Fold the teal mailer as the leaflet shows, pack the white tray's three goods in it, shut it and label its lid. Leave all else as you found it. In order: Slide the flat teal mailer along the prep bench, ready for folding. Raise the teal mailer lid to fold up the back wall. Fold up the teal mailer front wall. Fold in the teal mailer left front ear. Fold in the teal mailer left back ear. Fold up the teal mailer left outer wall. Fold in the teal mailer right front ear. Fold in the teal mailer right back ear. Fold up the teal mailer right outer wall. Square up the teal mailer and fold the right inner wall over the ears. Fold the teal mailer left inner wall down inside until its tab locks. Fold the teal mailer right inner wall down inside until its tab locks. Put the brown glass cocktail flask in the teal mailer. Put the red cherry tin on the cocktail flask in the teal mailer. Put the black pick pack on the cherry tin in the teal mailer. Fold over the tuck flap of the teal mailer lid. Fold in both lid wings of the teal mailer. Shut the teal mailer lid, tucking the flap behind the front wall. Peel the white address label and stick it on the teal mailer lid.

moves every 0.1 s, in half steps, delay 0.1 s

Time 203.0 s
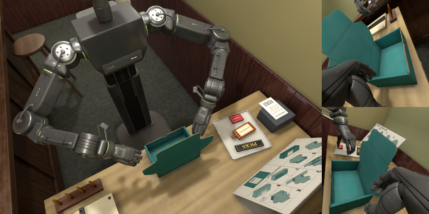C553 R452692334516594530593495465026t513520605i518559605m503559605r490559602l477561591e354661356 L522712374500600500549500587075t513505605i517417605m503417605r490417602l477417588e550662466

R499438472517548484500 L588508522500448500500
R499438472516548483500 L593510516500448500500
R499436472516550483500 L602512509498448499500
R498436474516548483500 L606516505498446499500
R498436474517548482500 L608518502499446497500
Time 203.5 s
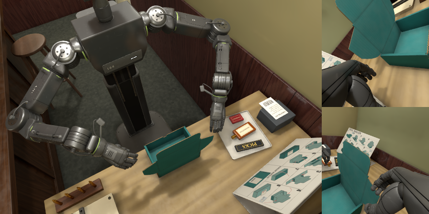C553 R452679328536588532576492436026t513520605i518559605m503559605r490559602l477561591e350657356 L539713378499600500515500599075t513505605i517417605m503417605r490417602l477417588e551659474

R498436474517548482500 L611518501501446498500
R498448478515542485500 L611516501501448498500
R499466486 L611518501500448500500
L611518501498446499500
L609518500499446497500
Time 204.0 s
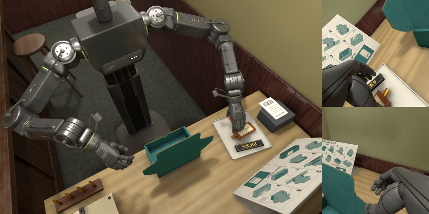C553 R453668323553580527553493416026t513520605i518559605m503559605r490559602l477561591e348655357 L561717378499600500480499598075t513505605i517417605m503417605r490417602l477417588e550660474

R499498502 L591514499499454497500e499506472
L559510500e500502479
Le500500487
hold
hold
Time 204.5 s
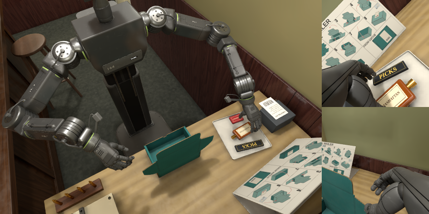C553 R453667323554580527552493415026t513520605i518559605m503559605r490559602l477561591e348655357 L577720377500600500454500589075t513505605i517417605m503417605r490417602l477417588e550661470

hold
hold
L496532503
L494562503
L494580503
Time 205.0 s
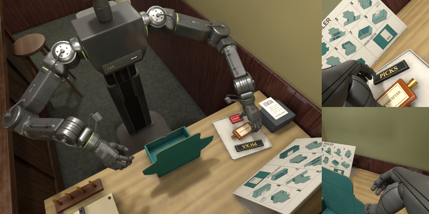C553 R453667323554580527552493415026t513520605i518559605m503559605r490559602l477561591e348655357 L577722377500600500454500589075t513505605i517417605m503417605r490417602l477417588e550661470

L495578502
L498570504
L496560503
L498542504
hold
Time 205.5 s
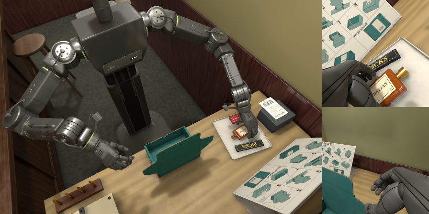C553 R453667323554580527552493415026t513520605i518559605m503559605r490559602l477561591e348655356 L576736378500600500454500589075t513505605i517417605m503417605r490417602l477417588e547667467

hold
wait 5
L499496502
hold
hold
Lt500496500i500505500m500505500r500506500l500504502
